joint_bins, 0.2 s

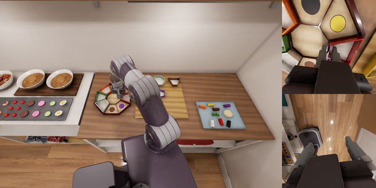R joints 39 27 11 98 0 44 -39, 380 -444 253, 0 0 -100, 0 -100 0, 94. L joints 111 53 30 68 1 28 -33, -97 613 40, 0 1 -100, 98 -21 0, 18. Torso joints 761. Base. Head 78 56. Camera -46 71 844, 12 55 -83, 98 -21 0

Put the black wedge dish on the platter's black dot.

128 128 128 128 128 128 128 255 128 117 128 135 128 132 128 49 128 128 128 128 128 128
